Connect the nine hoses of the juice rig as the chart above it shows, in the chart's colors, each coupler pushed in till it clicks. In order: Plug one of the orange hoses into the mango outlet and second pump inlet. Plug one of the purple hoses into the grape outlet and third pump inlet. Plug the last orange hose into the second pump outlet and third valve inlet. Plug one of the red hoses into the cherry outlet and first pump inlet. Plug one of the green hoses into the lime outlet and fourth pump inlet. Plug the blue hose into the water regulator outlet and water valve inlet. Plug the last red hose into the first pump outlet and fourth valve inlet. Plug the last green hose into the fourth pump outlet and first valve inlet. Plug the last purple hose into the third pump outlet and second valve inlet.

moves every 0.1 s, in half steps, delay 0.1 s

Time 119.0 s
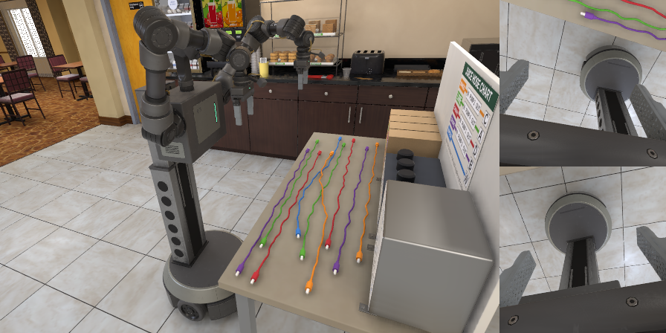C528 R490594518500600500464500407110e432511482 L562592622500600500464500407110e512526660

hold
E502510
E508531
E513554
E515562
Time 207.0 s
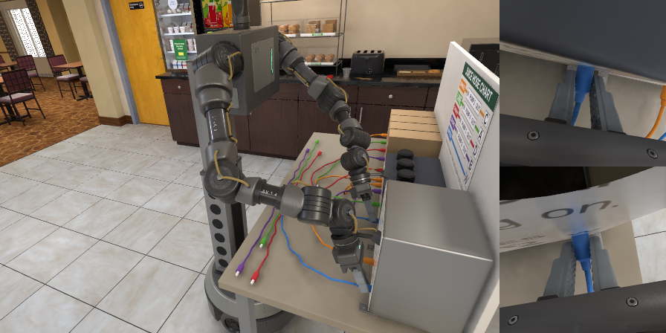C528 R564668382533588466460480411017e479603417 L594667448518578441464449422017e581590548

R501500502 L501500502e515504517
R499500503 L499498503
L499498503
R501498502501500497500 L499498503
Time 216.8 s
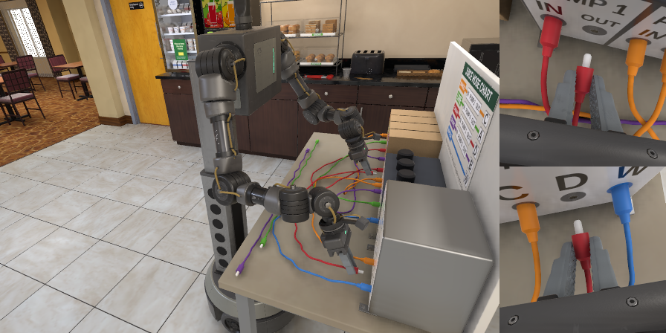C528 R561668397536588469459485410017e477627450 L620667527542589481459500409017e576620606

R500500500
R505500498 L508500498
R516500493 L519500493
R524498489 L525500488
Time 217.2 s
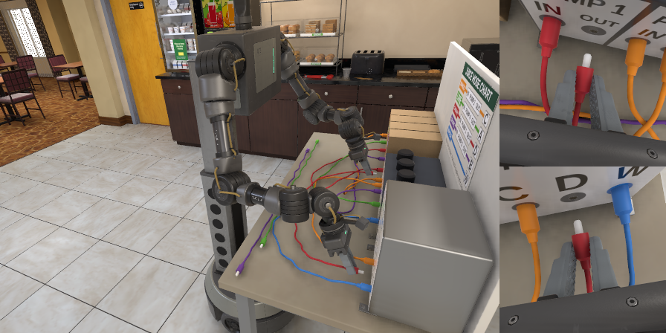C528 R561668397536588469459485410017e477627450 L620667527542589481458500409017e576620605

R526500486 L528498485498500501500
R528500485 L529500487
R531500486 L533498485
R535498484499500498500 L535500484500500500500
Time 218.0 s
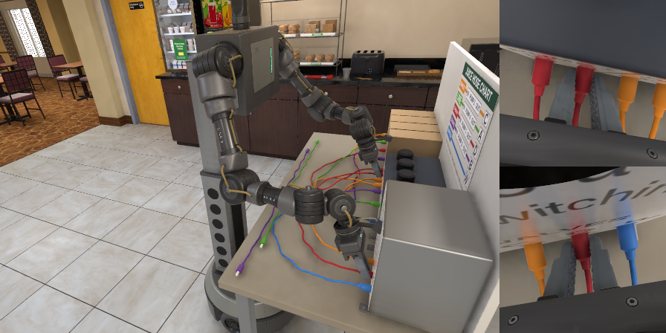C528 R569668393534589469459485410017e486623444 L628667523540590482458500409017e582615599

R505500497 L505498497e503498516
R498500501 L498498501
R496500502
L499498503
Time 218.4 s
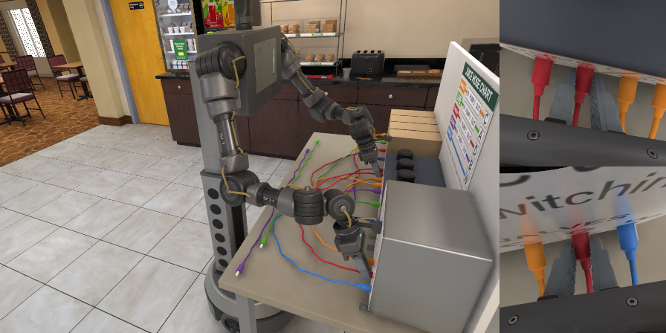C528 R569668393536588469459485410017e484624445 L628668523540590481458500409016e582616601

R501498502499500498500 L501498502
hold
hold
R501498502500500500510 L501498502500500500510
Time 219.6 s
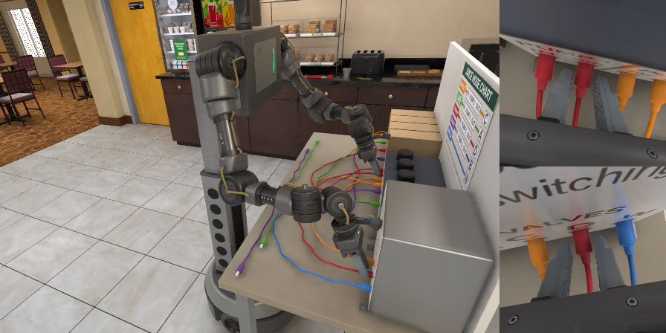C528 R568665394536588468459485410025e483624446 L627665524541589481459500409024e581616601

R448476535502520499500 L463476563500480500500e402556492
R437488540502528499500 L459490587500470500500e380560507
R433496542502534499500 L458498605502464499500e380554522
R436498543504536498500 L461498608502462499500e398538531
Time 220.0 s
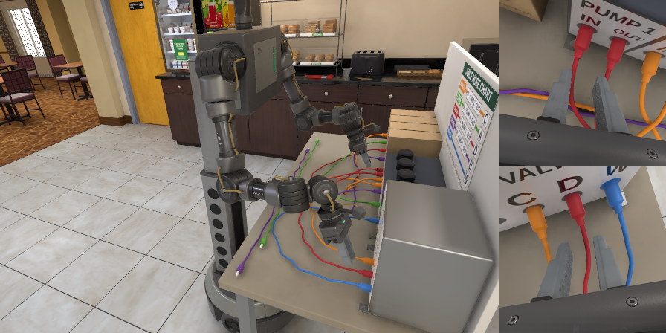C528 R558661401532588464446486417025e480629456 L620661537543589487473499404024e564626600

R441498540504538498500 L470498606502460499500e416526532
R448498539504538498500 L477498603502458499500
R452498535504538498500 L480498601502458499500
R455498532504538498500 L480496600502460499500
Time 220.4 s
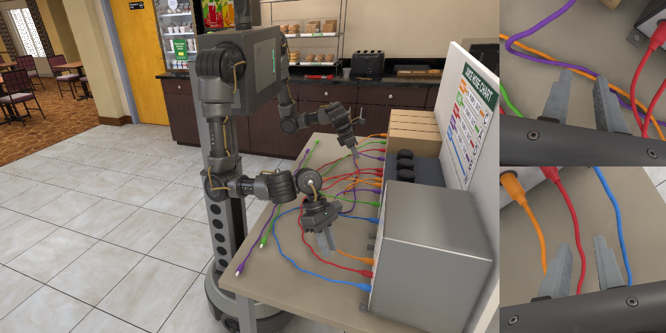C528 R546661409523588459426489434025e469631462 L614660558545589499500499400024e546632606

R451498533501538497500 L479498602502460499500
R449500537501538497500 L475500604500460500500e448504535
R447502538503538497500 L472502603500460500500e448502535
R445504538503538497500 L468504603500460500500e449500539
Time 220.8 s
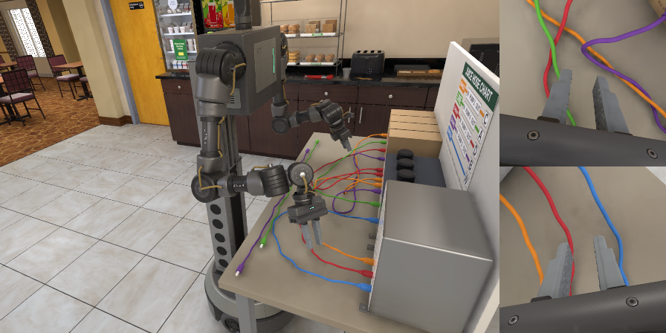C528 R537660416514588455411491455025e459630460 L609660578544589511527499404024e535634613

R443508539501538497500 L467508605502460499500e454496548
R443510539501536497500e459492501 L467512605502462499500
R442516542503536497500 L468516603502462499500
R442518542503538497500 L467520605501460502500
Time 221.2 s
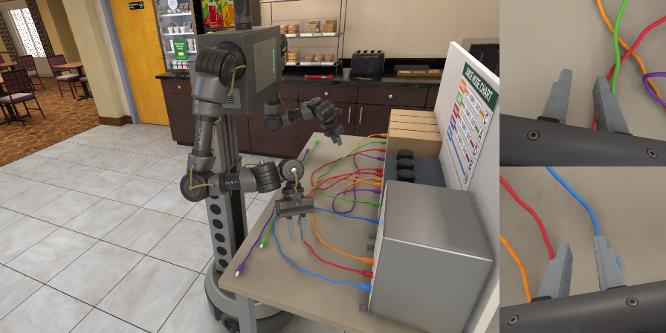C528 R525662424505589454402494480025e450628459 L603662599539589523552499414024e525633622

R442520542501538497500 L468520603500460500500
R442522542501538497500 L466522604500460500500
R442524542500538496500 L466520604502460499500
R442522542500538496500 L463520603501460502500
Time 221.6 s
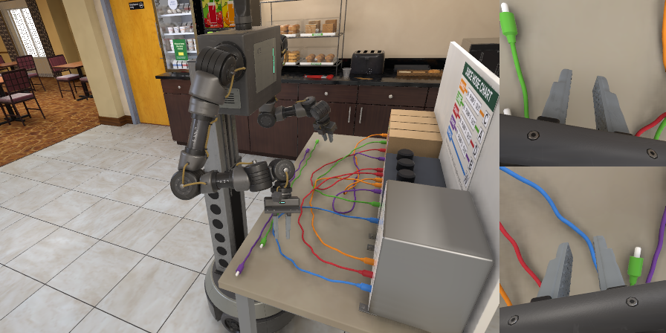C528 R514666432495589455400497506025e442626460 L596666620531589533573499432024e516630632

R442522542501536497500 L464518600500462500500
R445518538501536497500 L466516595500464500500
R457512531499528498500 L474510578502470499500
R471508522499520498500 L482508552502480499500
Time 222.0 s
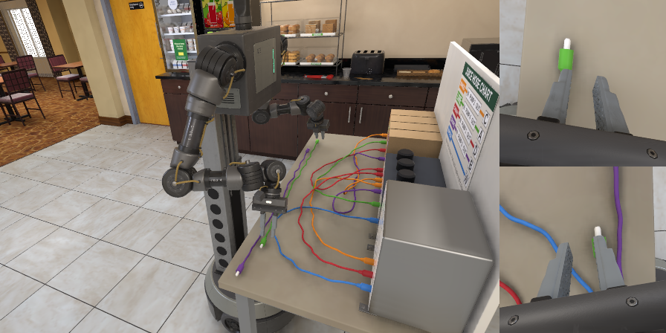C528 R502670440486589457405500530025e435623461 L590670639522589539588500453024e508627638

R485504511 L490504527502490499500
R495502504500504500500
hold
hold
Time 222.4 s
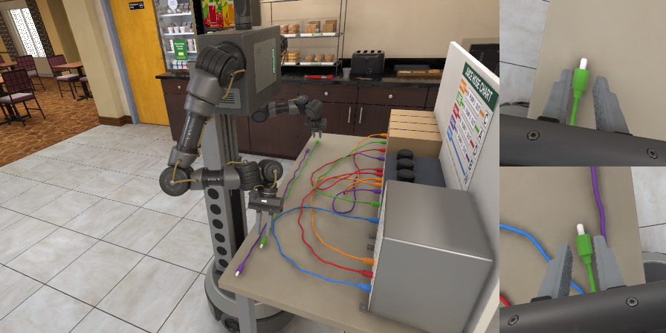C528 R500671443484589457407500536025e432622462 L588670644519589542591499459024e506626641

hold
R502512499 L502512499
R501524497500498500500 L502524499499498503500
R503532497 L500532500
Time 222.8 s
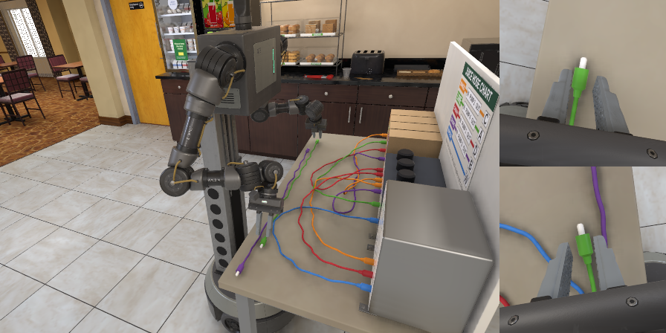C528 R500672442484589457407500536025e432622462 L588672644519589542591499459024e507625642

R502534499 L499532498
R502530499 L499530498
R500522500502498499500 L500524500
R500512500 L500514500
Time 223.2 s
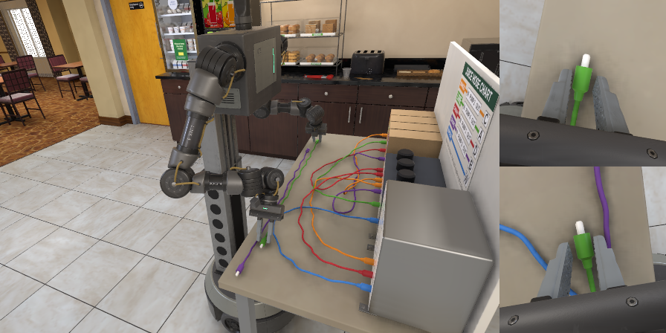C528 R500678442484589457407500536025e434622458 L588678644518589542592501460024e510623649

hold
hold
R500500500500500500476 L500500500500500500475
L500500500
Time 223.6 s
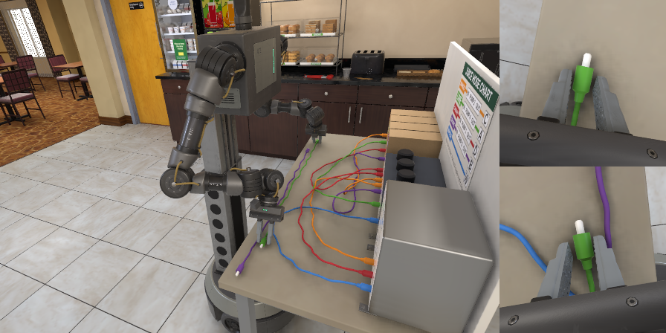C528 R500679442485589458406500535025e434621457 L588679644518589541591500460024e511622651

hold
hold
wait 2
R502488499500496500500 L501488497499504498500
R507476497500492500500 L505474491499510498500e489510476
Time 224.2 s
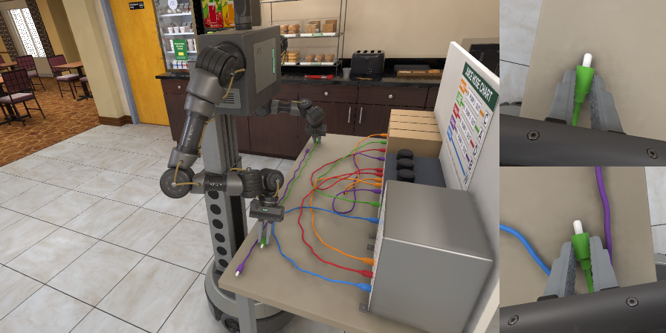C528 R500679442484589458406500535017e434622457 L588679644518589541592500460016e511622651

R523462492498486496500e503502507 L515460471498516495500e490516465
R540454486495484494500 L528452445498518490500e503518463
R559450480493482490500 L541450422495518485500e518518472
R571452476492482488500 L547452406492520482500e532516479
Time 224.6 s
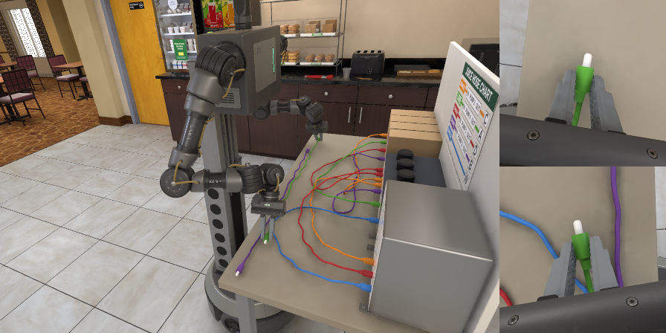C528 R504673441490589455404503527017e434622458 L591672639525589538587496451016e510624646

R577454476492482488500 L548454399491520480500
R573452477492482486500 L546454398491520480500
R571452478492480486500 L541454398492520482500
R569452477492480486500 L539452394491520480500
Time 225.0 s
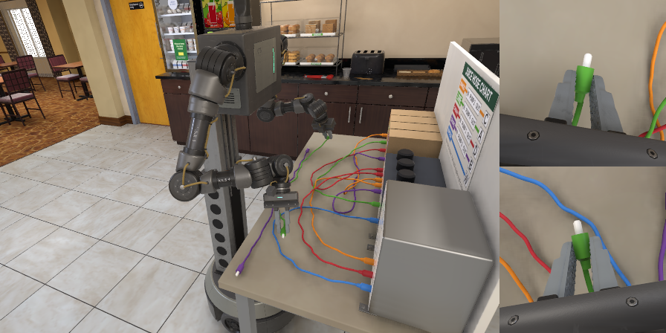C528 R519663436503587450402512515017e442624454 L600663619541586530579483441016e518626643

R567454478491480489500 L536452391493522479500
R568452480491480489500 L534452392493522479500e570508475
R565454483489480490500 L529456390493524481500
R563456484489478490500 L524456390493524481500
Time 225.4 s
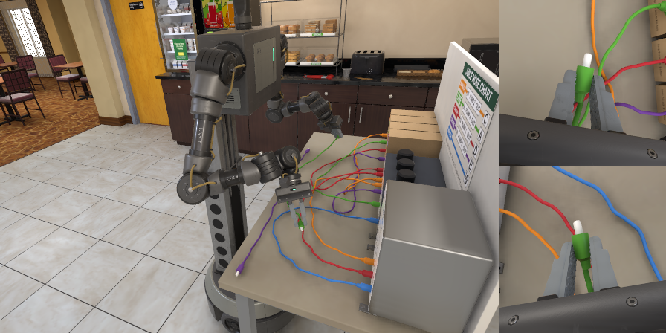C528 R532654432517583446402520500017e450624449 L607653598556581518566470431016e531628639

R559458484490478492500 L521458387496524482500
R557460485490478493500 L516460387496524482500
R556464488489478494500 L513464384497526484500
R552468489489476496500 L508468384496526486500e579490455
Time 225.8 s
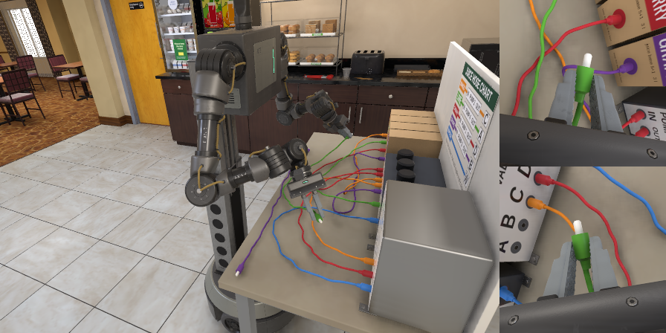C528 R544645429530577444405525484017e457623444 L611645576569573506549460423016e546629630

R551474492490474498500 L502472380497528488500e588480457
R548480494491476500500 L499478382499528489500e593472458
R544484495490476502500 L493484380500530491500e588470447
R542492496491474504500 L489492380501530493500e583468440
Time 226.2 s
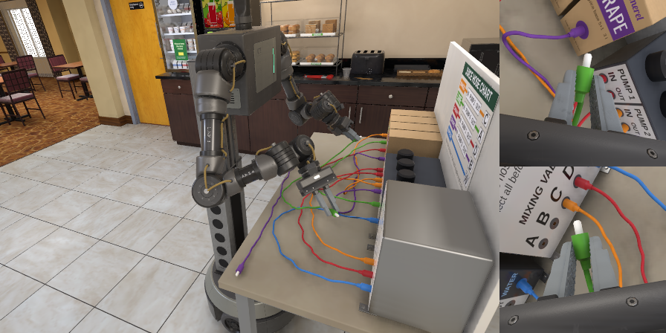C528 R554640427540572444409525466017e464620438 L612639552575566492530455416016e562626620

R539500498493474508500 L483500380501530497500e576462436
R535506499493474510500e522498494 L479508382502530499500e574458431
R530514504494474511500e518506510 L475516384503532503500e573452429
R528520505495474513500e517510514 L473522383505532506500e573444429
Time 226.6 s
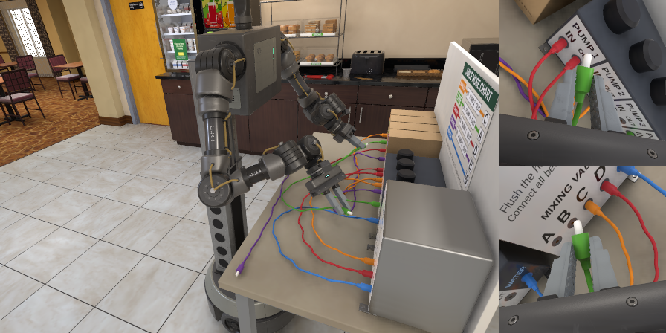C528 R562639426546571448415518450017e468619436 L610638529574563478511455411016e578618607

R527526505499474516500e518518529 L469528384505532511500e568436427
R523532507499474518500e520524544 L468534387504532514500e559436427
R519538509499474518500 L465540391505530515500e540446429
R517540508502474519500 L462544392505530515500e518464434
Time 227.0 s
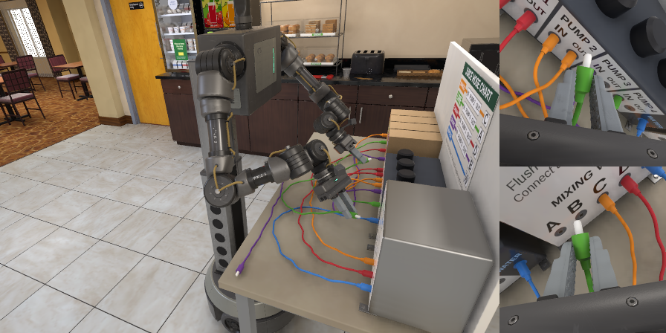C528 R568644427548575455425508435017e472622441 L604643506565567465494459409016e592606592

R516544506503474521500 L458546394504530518500e498484442
R514550511506474522500e542528569 L458548394503532521500e487492438
R513548509504474523500 L459550396501530522500e482490431
R513554514507474521500 L461552399501530522500e480486428
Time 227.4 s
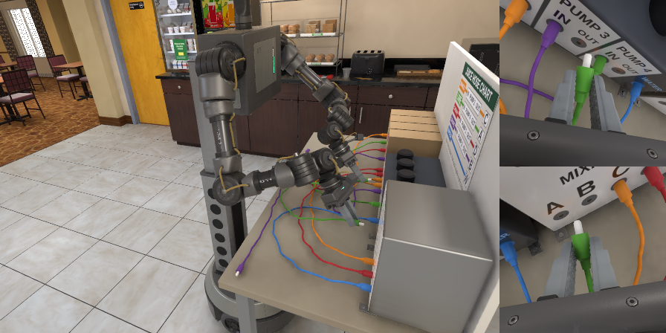C528 R571653429544582464437500422017e479627450 L597653485550575457480461410016e592602579

R517554508506474517500 L469554413502530519500
R517552503504476514500 L482552436500528515500
R514544498502480508500 L493544461500522509500
R511530499501486502500 L501530482500516504500
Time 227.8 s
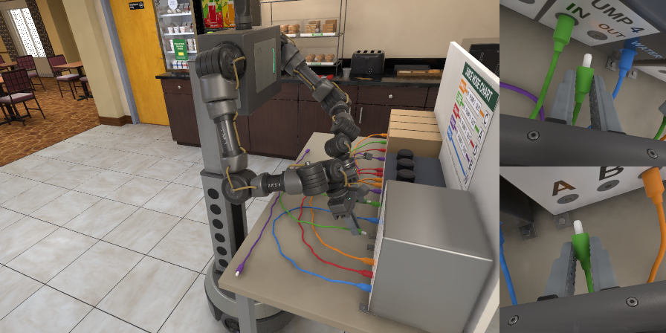C528 R574664430539589475452496412017e484626451 L591663468531581450468460414016e589599566

R504514500500492500500 L502514495499510503500
R501504502
hold
hold
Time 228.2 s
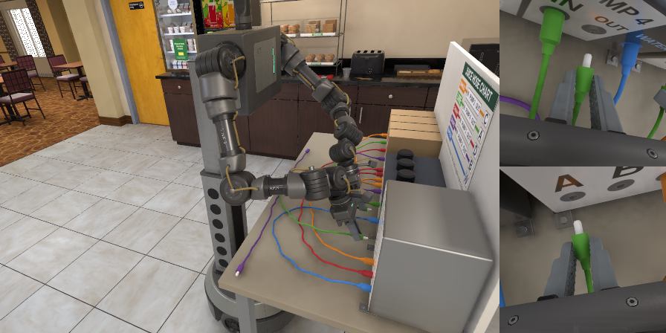C528 R576668430539589478459495409017e483624446 L591667466526581448462459417016e588598565

hold
hold
R511498495501500497500 L511500495
R521498488500500496500 L522500490
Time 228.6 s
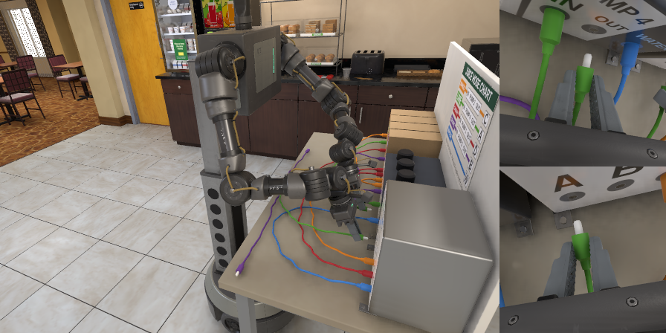C528 R576668430539589478458496409017e483624446 L591667465525581448462459417016e588598565

R528498485498500496500 L529500487
R527500488 L529500487
R529500487 L531500486e503484483
R535498484 L535498484e502482479
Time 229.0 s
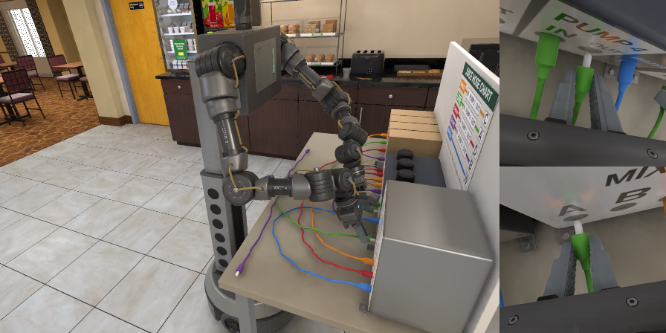C528 R581668427541588477458496409017e486623444 L597668463525581448462459417016e588597563

R538498483 L539500484e499482478
R544500480 L544500480e496484477
R540500482 L540500482e500488485
R528500485 L528500485
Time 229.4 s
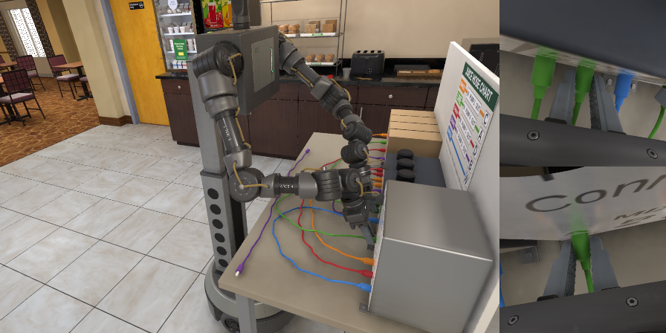C528 R584668426539589478459495409017e492620442 L600667461523582448462459417017e588594559

R515500493 L515500493
R502500499 L500500500
R498500501 L498500501
L499500503
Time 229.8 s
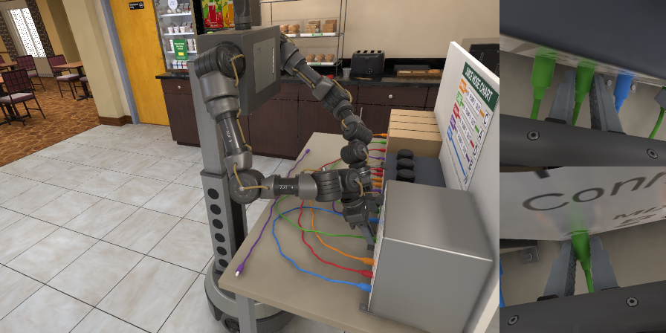C528 R584668426540589477459496409017e491621443 L600668461525582448462459417017e588595560

R502500499 L501500502
L501500502
hold
R502500499499500498510 L501500502500500500510
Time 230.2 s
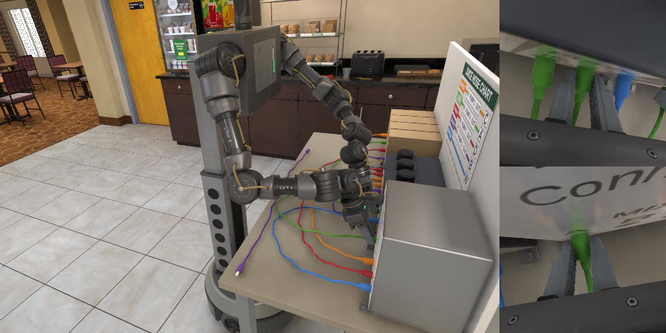C528 R584668426541589477459496409017e490621442 L600668461525581448462458417016e588595560

R502500499499500498508 L501500502500500500505
hold
hold
R497494503 L497494503
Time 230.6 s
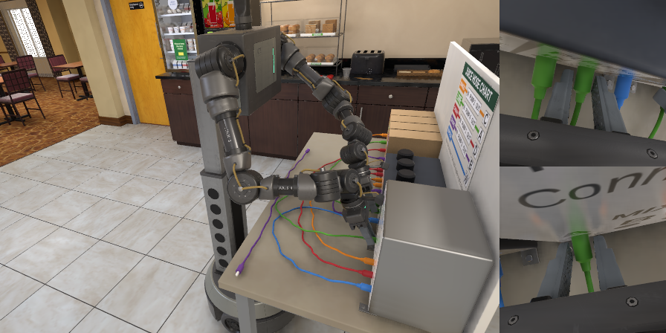C528 R585668426541588477459496409025e489621442 L600668461525581448462458417021e588595561

R492484506 L495486509
R482474508500502500500 L490476522501496497500
R469468510500506500500e497516532 L483470541501494497500
R451470507500514500500e490524544 L477474565504488498500e520512553
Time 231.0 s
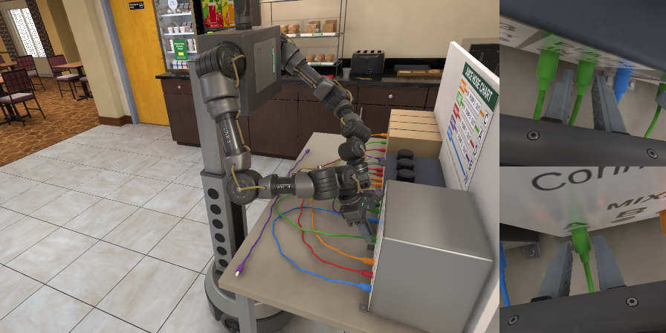C528 R582664427541588477458496409025e489622444 L599664464527581448463459417021e590595563

R431482503500522500500e477528557 L473484589506480499500e514524564
R420494497500528500500e466534570 L471492606508472498500e498538567
R415500493501534502500e460534580 L469496615508468498500e474562573
R416500490503536501500e461528577 L474496617510466498500e436590577
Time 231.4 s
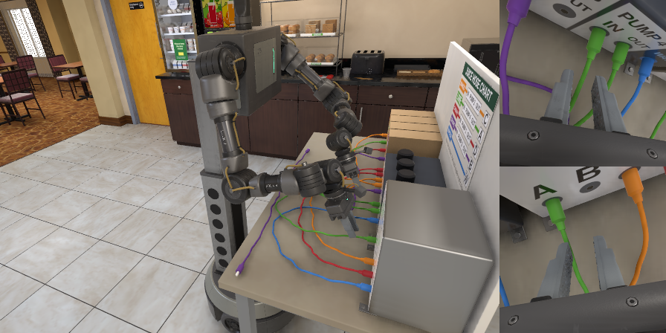C528 R569661427538588471445496417025e484628454 L594661482534583456475463411021e592600575

R420496488502538499500e465518562 L479496617510466498500e395610579
R420496484500538500500 L486498623511464499500e365614575
R424496482500538500500 L489500624513464499500
R423498480501538502500 L489502626513462499500
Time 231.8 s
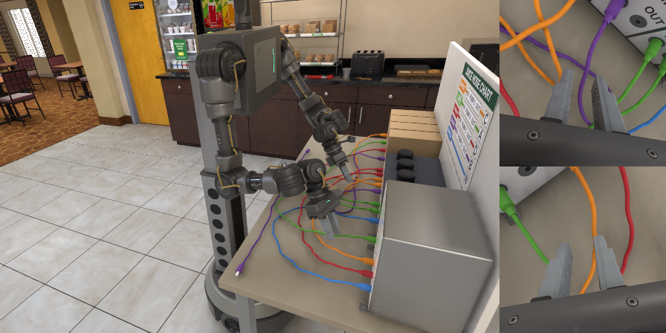C528 R553661424529588464426497433025e477632468 L590660506543585469496468405021e575619590

R424498482500538500500 L487502625513462499500
R425500486500538500500 L484502624513464500500
R422500487500538500500 L480506626512464501500
R420504488500536500500 L476508625512464501500e429516566
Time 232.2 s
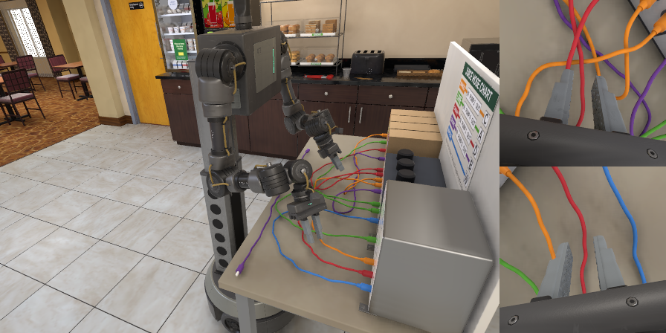C528 R538661421519589458411498455025e469633473 L587660530548587488519476405021e551631602

R420508488500536500500 L475512624512466501500e437510569
R418512489500536500500 L474516622511466504503
R420514488500536500500 L473518620511466504500
R421516490500534500500e451492507 L473518620511464504500
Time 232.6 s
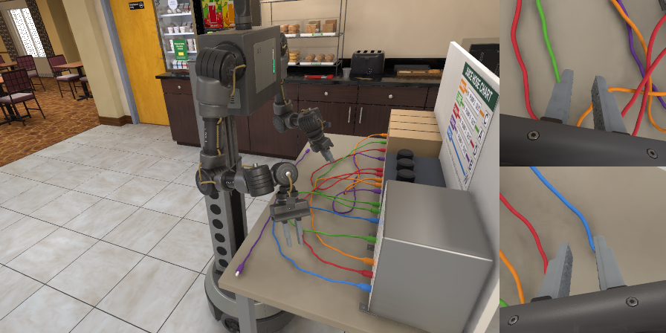C528 R522662419509589455402499478025e459633477 L583662554547588504541482411022e538633616

R421516490500534500500e453490508 L473520620509466505500
R419518491502536499500 L474520622509466505500
R419518491500536500500 L474518622510466507500
R419518491500536500500 L473516620510466507500e448478568
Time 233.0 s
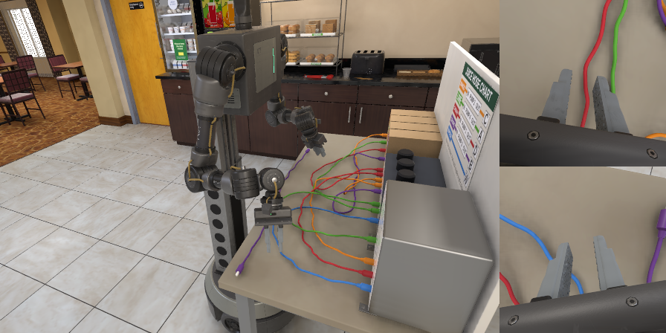C528 R506666417498589454400499503025e449631478 L577666578542589520562489422024e529631632

R419518491500536500500 L473516618508466507500e445474567
R421516490501536497500 L471514614507466506500e448470564
R422514492499534498500 L472512616508466507500
R431512494500530500500 L476510601505472506500
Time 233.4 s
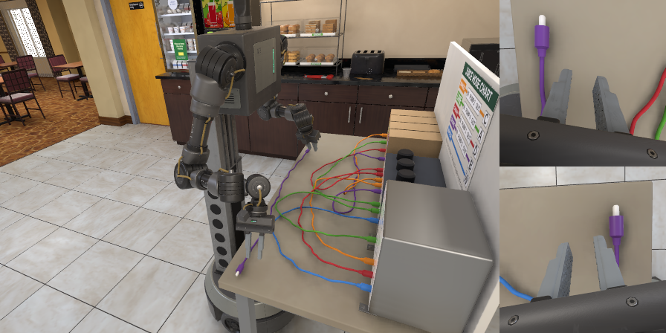C528 R490669415488589456404500527025e439629480 L572669601531589533578496438024e519625646

R447510496500522500500 L482508576504480505500
R468506497500514500500 L490506544503488503500
L496502520503494501500
hold
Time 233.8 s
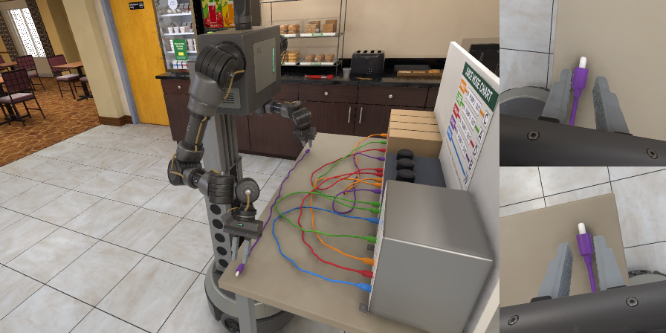C528 R480671414482589458408501540025e434626482 L569671615523589539586500449024e511620654

hold
L502500499
R500502500 L500502500
R500512500 L500512500
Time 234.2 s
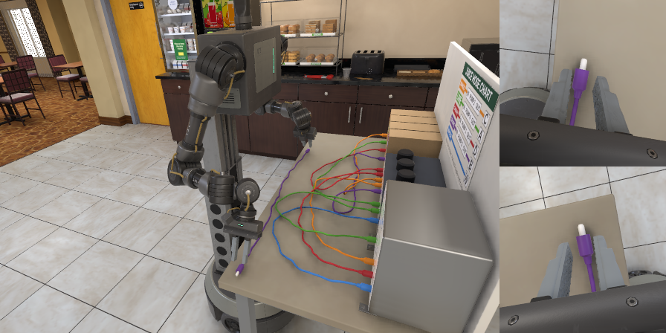C528 R480671414482589458408500540025e433626481 L569671615523589539586500449024e511620654

R500522500 L499522498500498500500
R500530500 L501530497
R500534500 L501532497
R500530500502502499500 L499530498
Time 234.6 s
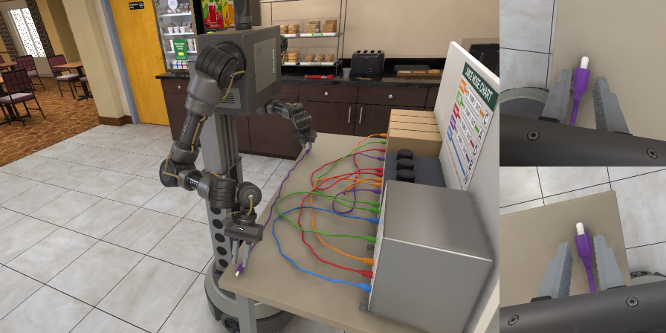C528 R480675414482589458408500540025e429624475 L569675615523589540586500450024e513620654

R500524500 L500522500
R501514502 L500512500
hold
hold
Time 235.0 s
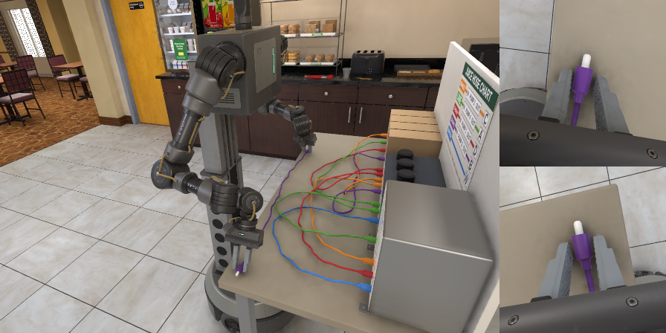C528 R480679414482589459409500541025e425620467 L569679615523589540586500450024e517620656

R500500500500500500475 L498500501498500501475
hold
L500500500
hold
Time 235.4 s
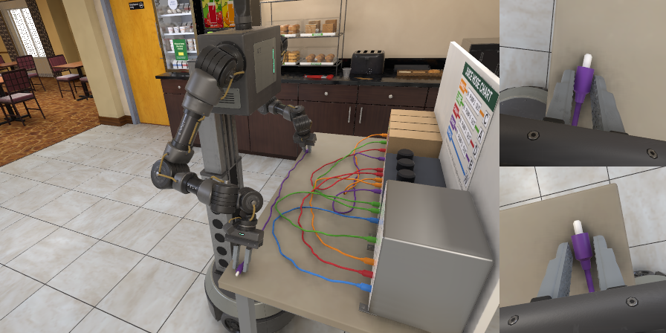C528 R480679414482589459409500541018e425620467 L569679615523589539586500450017e517620656

hold
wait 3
R502488499500494500500 L503488497500504500500
R510474498499490498500 L507476490501508497500
R530458493498486496500 L522460472499514494500
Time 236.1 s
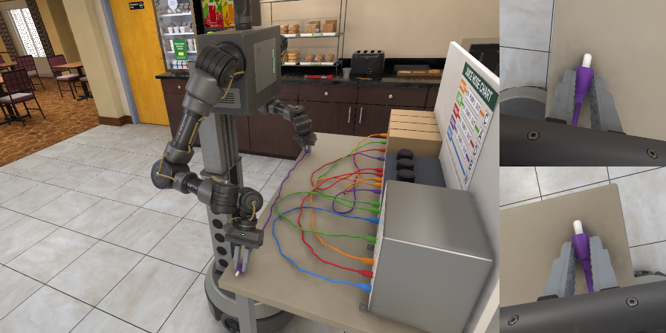C528 R481679414482589458408500540017e426620467 L569678615523589539586500449016e516620656

R554450488495482494500e553534539 L540450453495518489500
R578446482493480490500e565532521 L559446431493520485500
R591446478491478489500e564526499 L570448417494520483500e549530449
R597448477492478486500e567524493 L572448408493520481500
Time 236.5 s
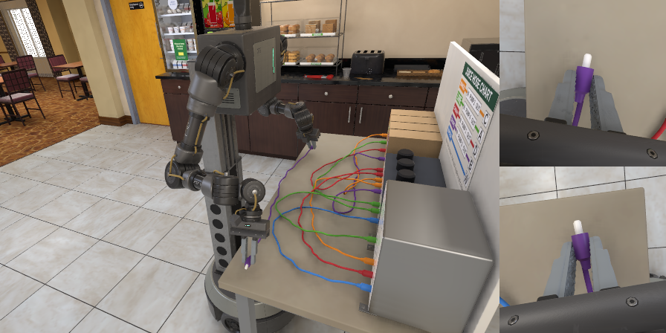C528 R490669412491589454404505529017e435626475 L576669607533588533580493440016e520622652

R597448477490478487500e562520487 L569446407492520482500
R595444481489478485500e558514482 L565444406493522479500
R592444484489476485500 L560446406493522479500
R591444487488476488500 L558446405493524479500
